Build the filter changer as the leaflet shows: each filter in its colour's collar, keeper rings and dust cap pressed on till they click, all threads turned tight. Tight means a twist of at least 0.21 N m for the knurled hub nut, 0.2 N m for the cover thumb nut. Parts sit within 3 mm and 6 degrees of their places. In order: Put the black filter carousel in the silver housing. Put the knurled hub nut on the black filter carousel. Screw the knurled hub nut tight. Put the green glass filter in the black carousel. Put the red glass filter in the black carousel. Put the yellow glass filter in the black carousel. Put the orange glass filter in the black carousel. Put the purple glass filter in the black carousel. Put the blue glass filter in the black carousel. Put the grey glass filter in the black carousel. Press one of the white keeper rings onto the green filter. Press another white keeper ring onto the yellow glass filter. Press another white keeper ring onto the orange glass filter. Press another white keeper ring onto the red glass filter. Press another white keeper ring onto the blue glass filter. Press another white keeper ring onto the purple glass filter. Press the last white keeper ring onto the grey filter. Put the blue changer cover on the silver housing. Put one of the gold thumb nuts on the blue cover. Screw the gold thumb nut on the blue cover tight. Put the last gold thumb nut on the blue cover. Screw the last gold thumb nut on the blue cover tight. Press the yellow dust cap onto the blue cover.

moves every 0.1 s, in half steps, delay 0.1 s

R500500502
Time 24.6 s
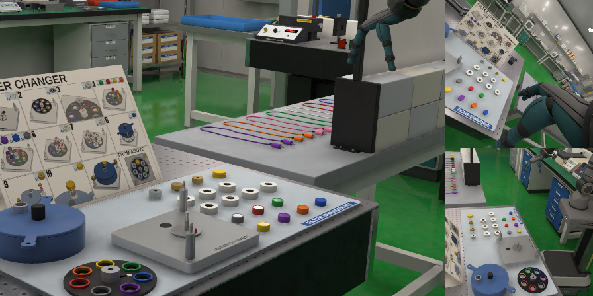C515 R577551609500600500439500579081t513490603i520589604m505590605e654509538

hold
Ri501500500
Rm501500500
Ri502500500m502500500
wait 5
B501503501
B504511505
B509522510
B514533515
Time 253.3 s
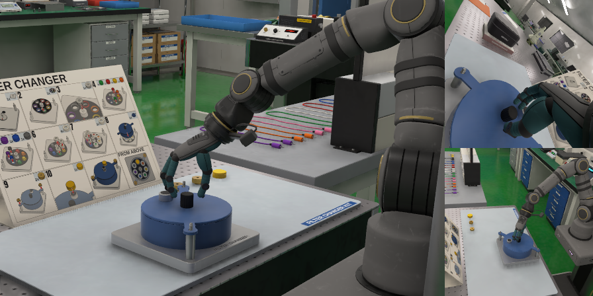C515 R490605571497600503400498494036t512515605i520563605m505564605e579522542

R471460568496514497500
R464472583496514497500
R467486579498514498500
R474496562498512498500
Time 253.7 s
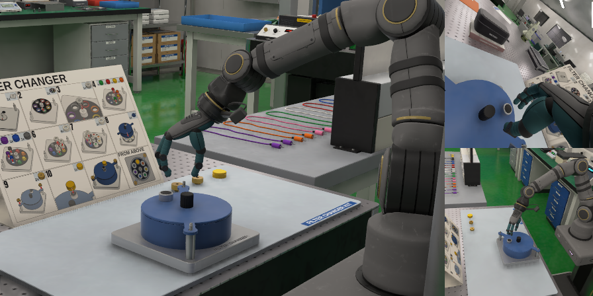C515 R486599581499600501400499502036t512515605i520563605m506564606e574525546

R484504544498512498500
R489508526
R495506513
hold
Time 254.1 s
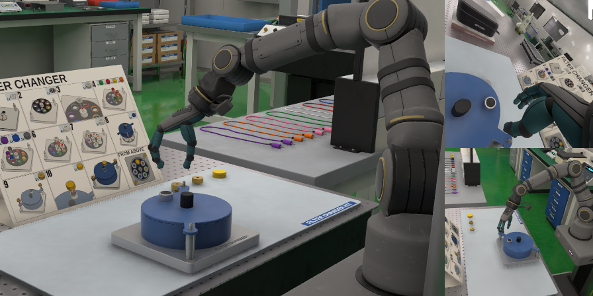C515 R483599589501600500400501508036t512515605i520563605m506564606e571527549

hold
hold
hold
B502493500
B506480500
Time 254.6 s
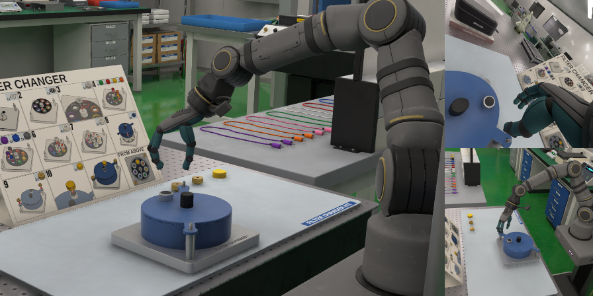C515 R483599589501600500400501508036t512515605i520563605m506564606e571527549

B511464499
R502500509 B516452498
B518443498
B519439499
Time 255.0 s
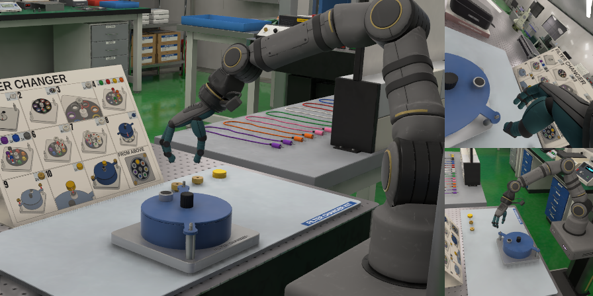C515 R490599607500600500400500508036t512515605i520563605m506564606e578527566

B519438499
B518443499
B515452499
B511465499
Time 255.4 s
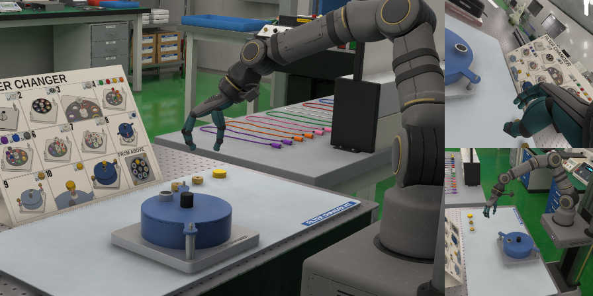C515 R499600629500600500400500508036t512515605i520563605m506564606e587527588

B507480499
hold
hold
hold
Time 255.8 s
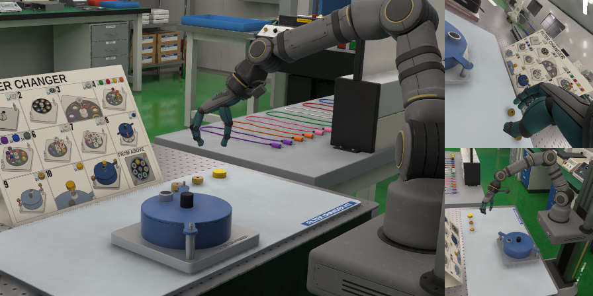C515 R501599634500600500400500508036t512515605i520563605m506564606e589527593

hold
hold
R490500508500498500500
R479502514
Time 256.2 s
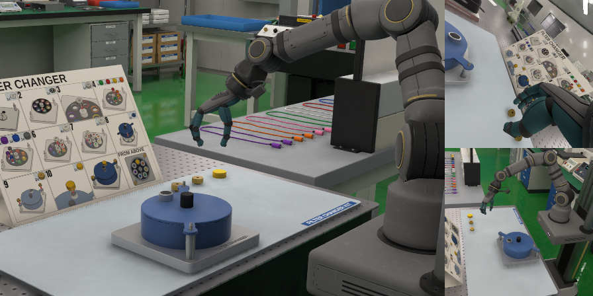C515 R501599634500600500400500508036t512515605i520563605m506564606e589527593

R465518526500496500500
R455538534500496500500
R441562546500494502500
R431578552500494502500
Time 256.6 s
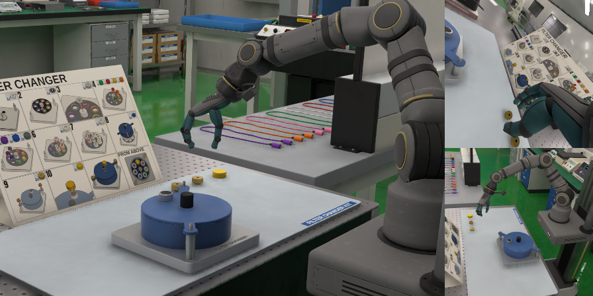C515 R494604639501600500400501506036t512515605i520563605m506564606e583534600

R434580547500494502500
R448570539502494500500
R465552526
R478538518502496500500
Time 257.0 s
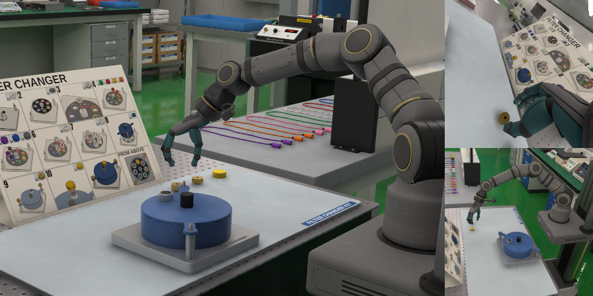C515 R484617646500600500400500502036t512515605i520563605m506564606e573548607

R488522510
R495510505
hold
hold
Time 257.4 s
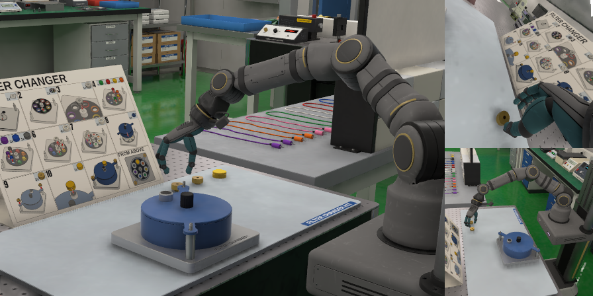C515 R483620648500600500400500501036t512515605i520563605m506564606e571551608

R500516500
R500532500
R500544500
R500540500t500503500i500497500m500496500
R500532500t500506500i500494500m500494500
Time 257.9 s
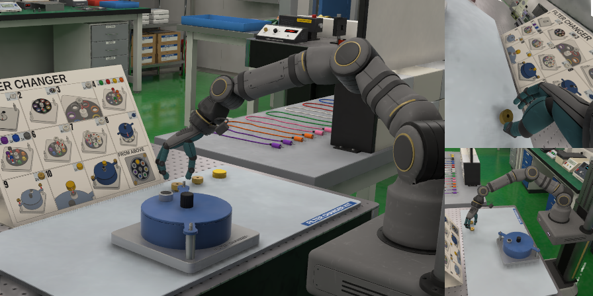C515 R482625648500600500400500501036t512515605i520563605m506564606e570553609

R500522500
Rt500505500i500494500m500494500
Rt500505500i500494500m500494500
Rt500503500i500494500m500494500
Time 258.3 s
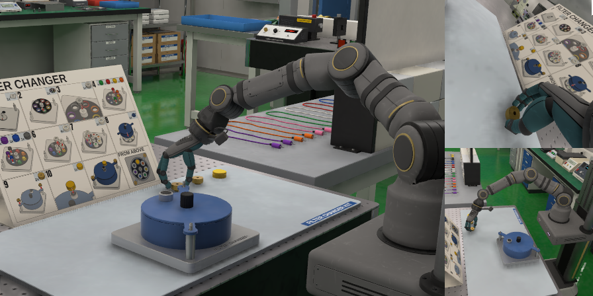C515 R482629648500600500400500501024t513521605i520557606m506557606e570555610

Rt500500499i500498500m500494500
Rt500504499i499498499m500498499
Rt501509498i499496499m499497498
Rt501514497i499495498m499496497
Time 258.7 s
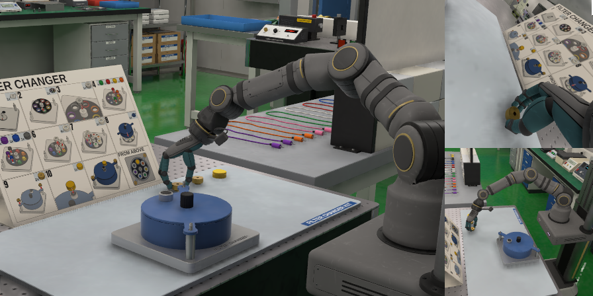C515 R482629648500600500400500501020t512521605i520554606m506554606e570555610

R502496500
R500486498i499494498m500495498
R500472498500498502500
R501454492500484502500
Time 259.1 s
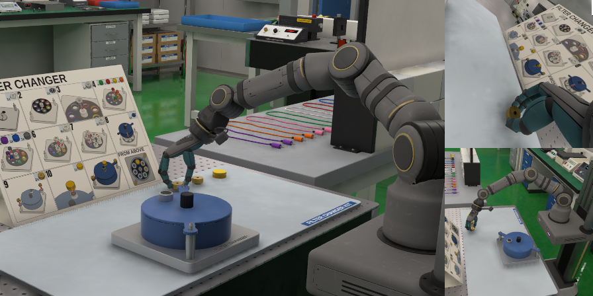C515 R482627647500600500400500501019t513522605i520555605m505554605e570554609

R503442482500470500500
R505432460500458500500
R508428436500454500500
R510432414500452500500
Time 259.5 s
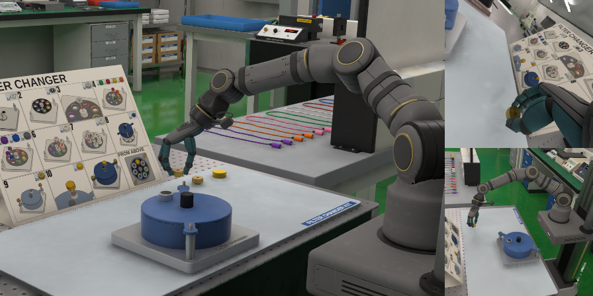C515 R483617642500600500402500481019t513522605i520555605m505554605e572551609

R512440403500452500500
R512452394500452498500
R512462392500452498500
R511468388500452498500
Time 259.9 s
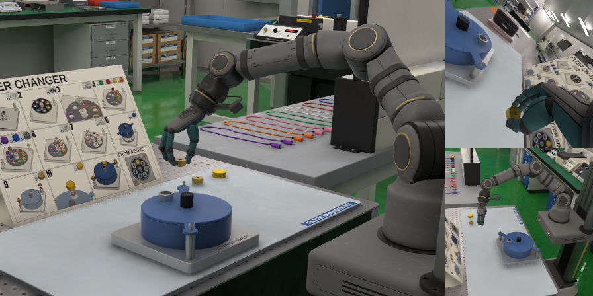C515 R485607625500600501411500454019t513522605i520555605m505554605e576544606

R513474386498452500500
R513476386498454500500
R513480386498454500500
R511482386498454500500
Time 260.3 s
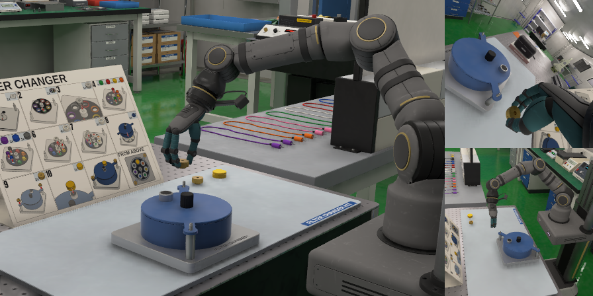C515 R487603606499600501427500432019t513522605i520555605m505554605e577539603

R512484384500452500500e494492491
R512486384500452500500
R513488385500452498500
R513490386498452498500
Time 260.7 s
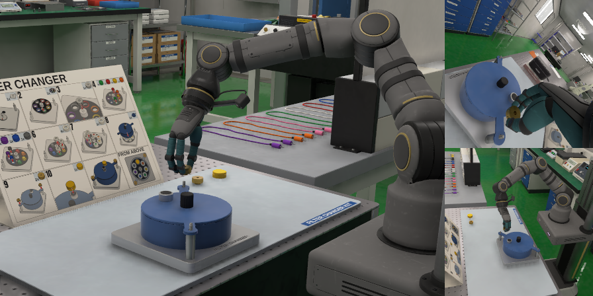C515 R489601586499600501449500414019t513522605i520555605m505554605e576538601

R513490386498452498500
R511492386498452500500
R511494386500454500500
R513500385500454500500
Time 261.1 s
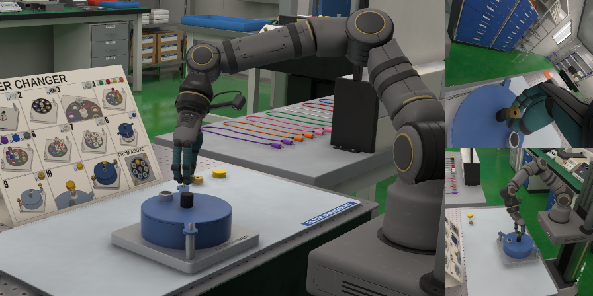C515 R491600566500600501475500403019t513522605i520555605m505554605e571537598

R513504386500454500500
R512512394498452500500
R509518406498452500500
R508524426500454500500
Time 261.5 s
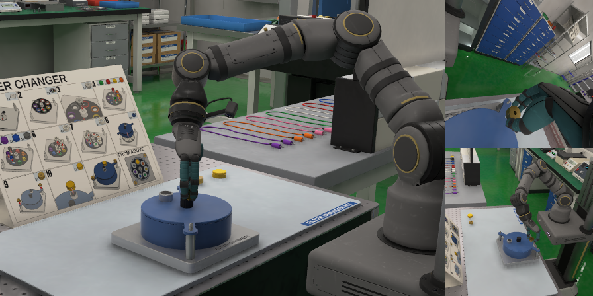C515 R493601547500600500503500400019t513522605i520555605m505554605e562539595

R506526448500458500500
R504526470500464500500
R503522486498472500500
R503514496
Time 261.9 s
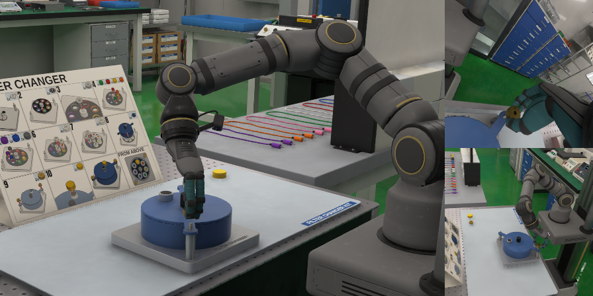C515 R493606540500600500526500403019t513522605i520555605m505554605e555544593

R502506500
hold
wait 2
Rt500512497
hold
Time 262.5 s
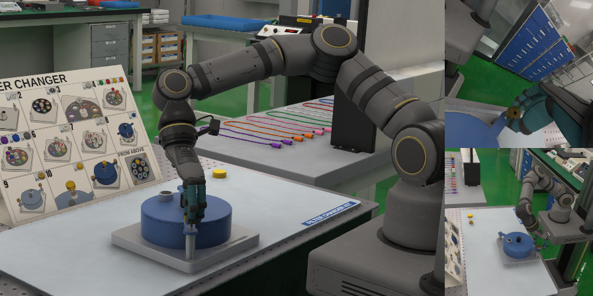C515 R493607540500600500528500404019t513522605i520555605m505554605e554545593

R502498502
hold
hold
R499498504
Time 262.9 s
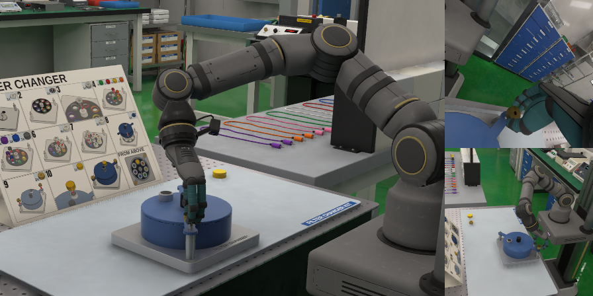C515 R493607540500600500528500404019t512523605i520554605m505554605e554544593

R499500504
R499504504
R502508502
R502510502
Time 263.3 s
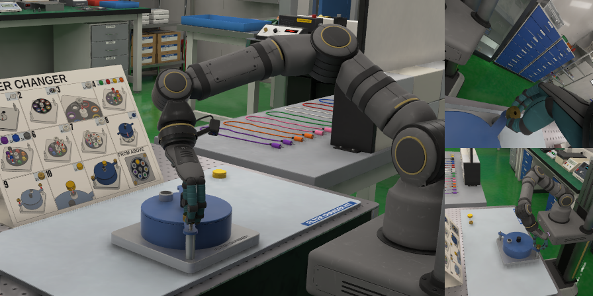C515 R493608540500600500528500404019t512523605i520554605m505554605e554545593

R502510502
R500508502
R500506500
hold
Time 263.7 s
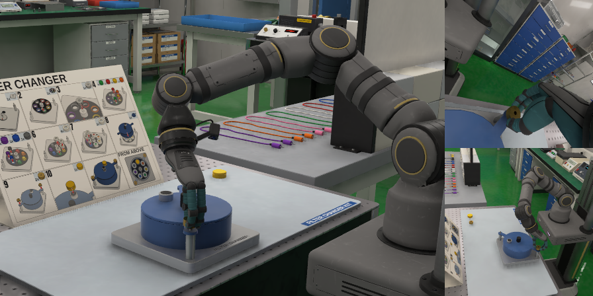C515 R493609540500600500528500404019t512523604i520555605m505554605e554545593

hold
R500500502500544500500t501513496i499492498m500494498
R500500502500588500500t501516495i499491497m500492497
R500500502500626502500t501517495
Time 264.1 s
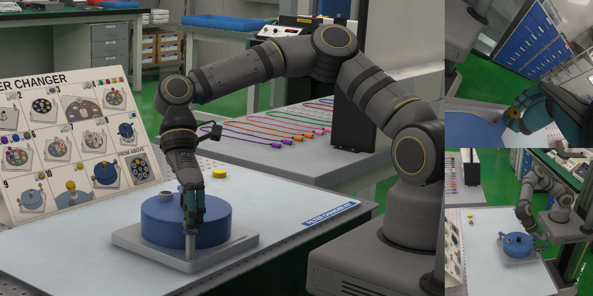C515 R493609540500600500509500400018t512523604i521554605m506554605e558542594

R500502502500636502500
R500502502500638502500t502517495
R499502504498634500500
R499502504498616502500
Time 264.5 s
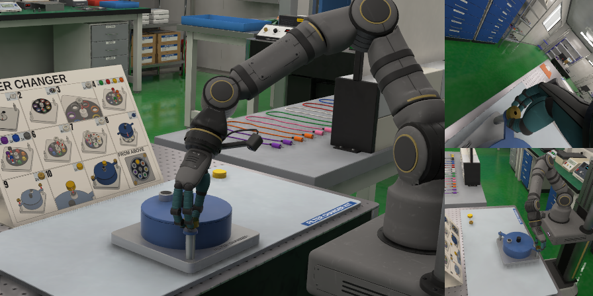C515 R493609540500600501434501424018t511523604i521554605m506554605e573525584

R501502504500598502500
R501502504500584500500
R501502504500574500500
R500500502500564500500
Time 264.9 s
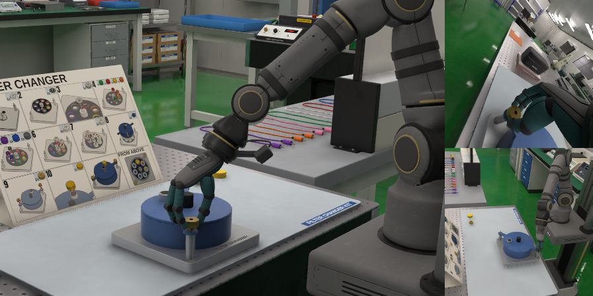C515 R493610541500600500405500470018t511523604i521554605m506554605e579516562

R500498502500554502500
R500498502500550500500t503517495i498491498
R500500502500548500500
R500500502500552500500
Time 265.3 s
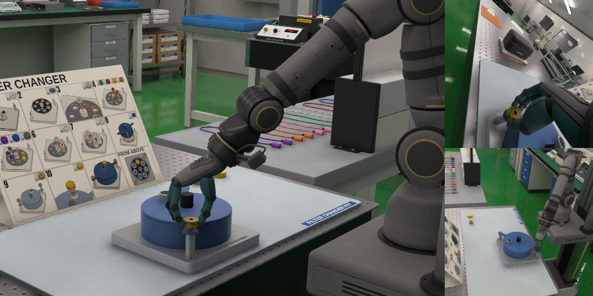C515 R493610541500600500400500500018t511523604i521554605m506554605e581515554

R500500502500572500500
R500500502500596502500
R500500502500616502500t504517495
R498500502502628502500
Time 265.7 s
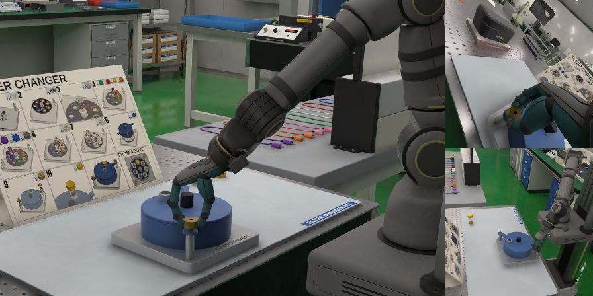C515 R493610541500600499412500548018t512523604i521554605m506554605e578516552

R498500502500634500500
R498500502500638500500
R500500502500638500500
R500500502500638498500
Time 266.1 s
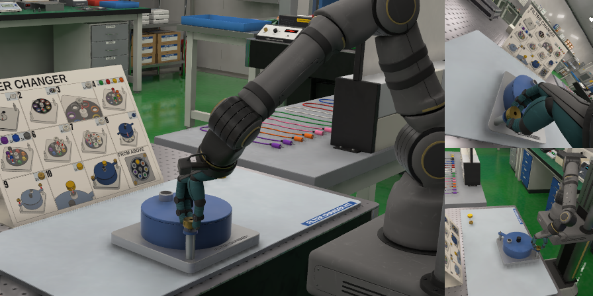C515 R493610541499600500473500596018t511522604i521553605m506553605e563522549

R500500502500638498500
R500502502498636498500
R500502502500606498500t506518494
R500500502498562498500
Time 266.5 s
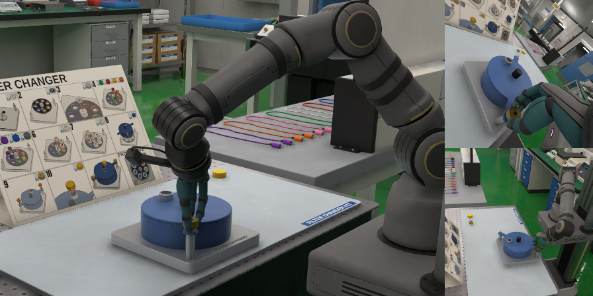C515 R494610541499600500548500588018t511523604i521553605m506554605e550532546

hold
hold
hold
R498500502500494500500t503511497i499494498m500495498
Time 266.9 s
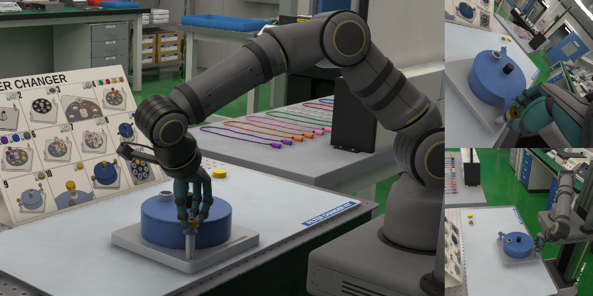C515 R494610541499600500556500583018t512523604i521553605m506554605e548533546

R498500502500482500500t501503500i500499500m500499500
R498500502500442498500t500499500i500501500m500501500
R500500502500402498500t500499500i500501500m500501500
R500500502500372498500t500498500i500502500m500502500
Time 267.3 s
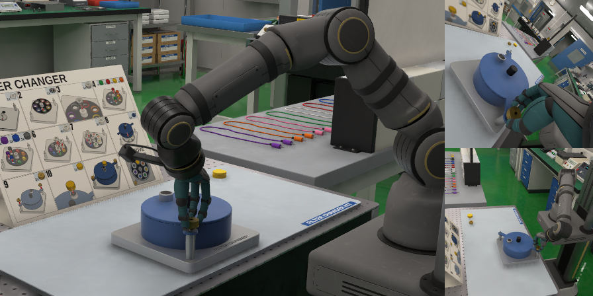C515 R493610541499600501533500595022t512521605i521555606m506556606e552530546

R502498500500360498500t500498500i500503500m500502500
R502498500500358498500t500494500i500508500m500507500
R504498501500358498500t500494500
R504498501500360500500t501497500i499505500
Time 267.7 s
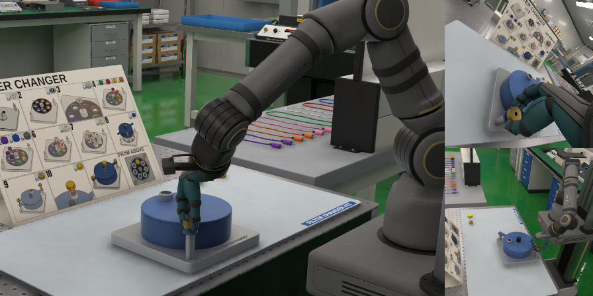C515 R493610541500600500452500588032t512516605i521561606m506561606e567520549

R504498501500364500500
R504498501500380500500
R502500502500402500500t500501500
R502500502500418500500m500499500
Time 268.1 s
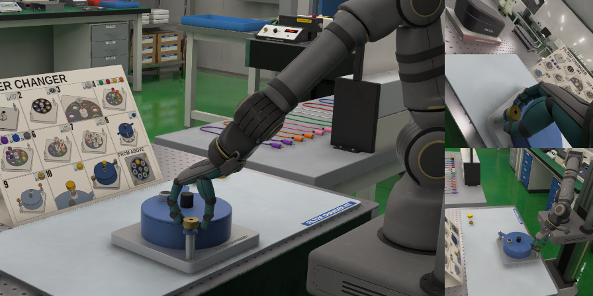C515 R494610540500600501406500533035t513516605i520563606m506563606e580516552

R500500502498428500500
R500498502500438500500
R497498504500448502500
R497498504502454500500
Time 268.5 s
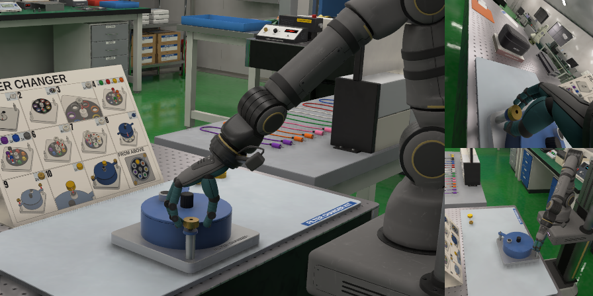C515 R494610540500600501400500495034t513516605i520563606m506562606e582515554

R499500504500456500500
R500500502500454500500
R500500502500450500500e485506546
R500500500500424498500
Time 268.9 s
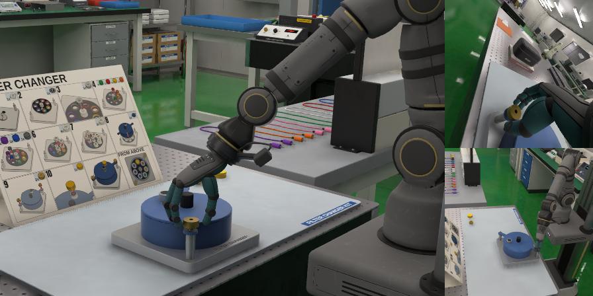C515 R494610541500600501405500469034t513516605i520563606m506562606e580516558

R498498502498396500500
R498496502498370500500
R497496504498360500500
R499498506500358500500
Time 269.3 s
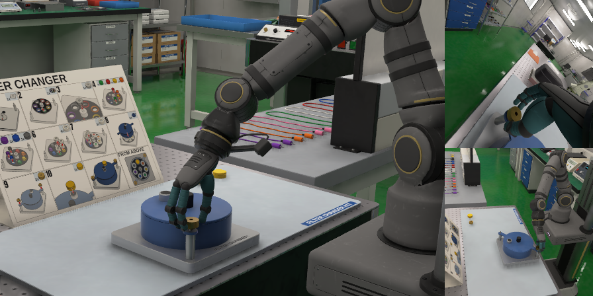C515 R494609540499600500445500417034t513516605i520563606m506562606e572522577

R501502506500358498500
R501502504500358498500
R501502504502358498500
R500502502502358498500
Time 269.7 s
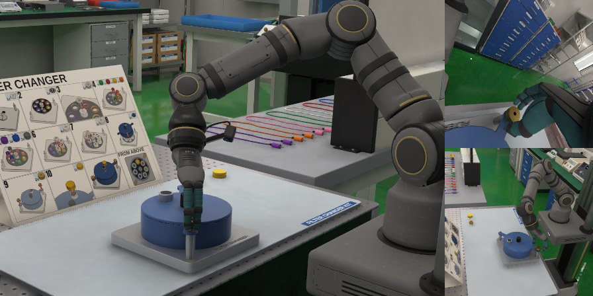C515 R494609541499600499525500403033t513516605i520563606m506562606e556537586

R502502502504364499500t500502500i500497500m500497500
R502502502504396499500t500505500i500494500m500494500
R502502502504436499500t500505500
R502500502502472498500t500505500i500494500m500494500
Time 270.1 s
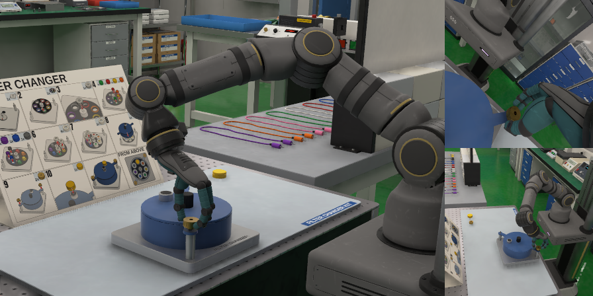C515 R494609541499600500579500438025t513520605i520558606m506558606e544546580

Rt500505500i500494500m500494500
Rt500504500i500494500m500499499
Rt500503499i500498499m500497498
R500500502t500508497i499496498m500495497
R500500502500504500500t501511497i499495498m499493498
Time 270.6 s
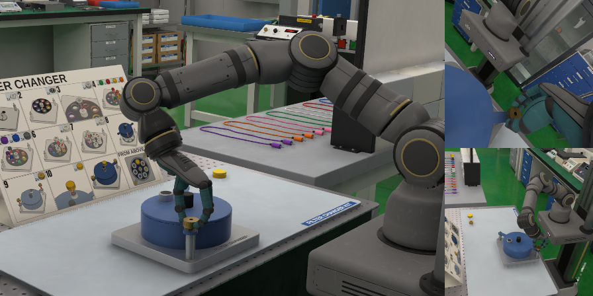C515 R494609541500600500581500442021t513522604i520555606m506556605e543547579

R500500502500538502500
R502498500500580502500
R502498500500616502500t500511497i499494498m500493497
R500498500498630500500t500512497i499493498m500492497
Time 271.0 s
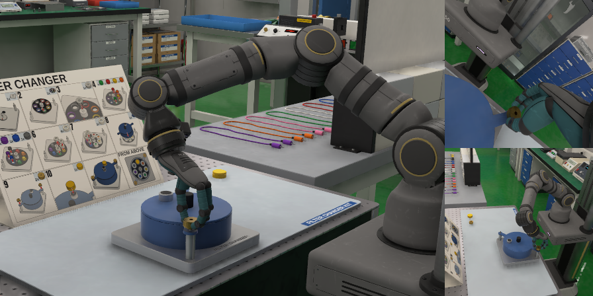C515 R494609541499600501556501417019t513523604i520555605m505555606e549542583

R500500502498634500500t501514496i499492498m500491497
R500500502498634500500t501515496
R500500502500634502500
R499500504500634502500
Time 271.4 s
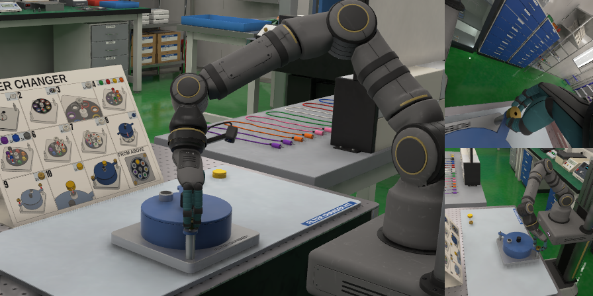C515 R494609540500600501481501402019t513523604i520554605m505555606e564529584

R499500504500634502500
R501500504498632502500
R501500504498612502500
R501500506500586502500
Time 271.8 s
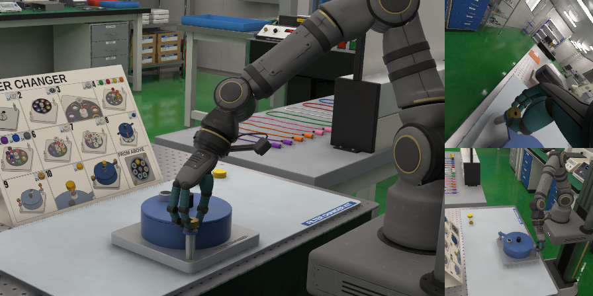C515 R494609540500600500418500442018t513523604i520554605m505555606e577518569

R501500506500566500500
R501500506500558500500
R501500504500556500500
R502500502500552500500
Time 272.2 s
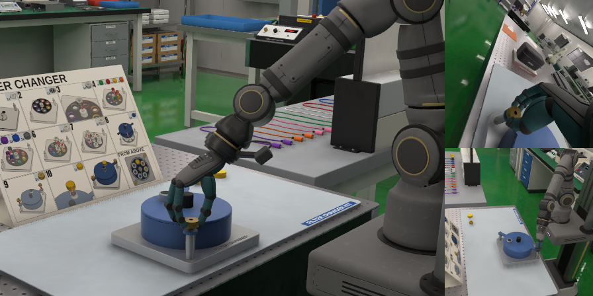C515 R494609540500600500403500477019t514524604i521555606m505555606e581515557

R502500502500548500500
R502500502500544500500
R501500504500544500500
R501498504500544500500
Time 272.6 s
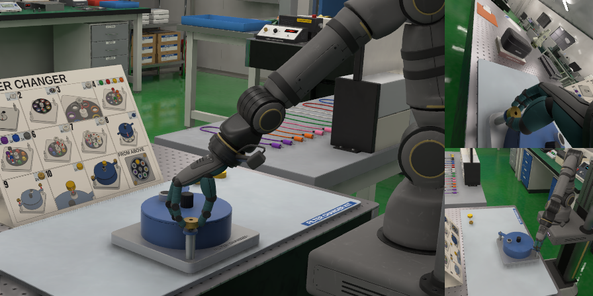C515 R494610540500600499400500504018t513524604i521554606m505556606e582515553

R501500504502558500500
R501500504502586498500
R499500506502612500500e453512477
R499498506502628500500
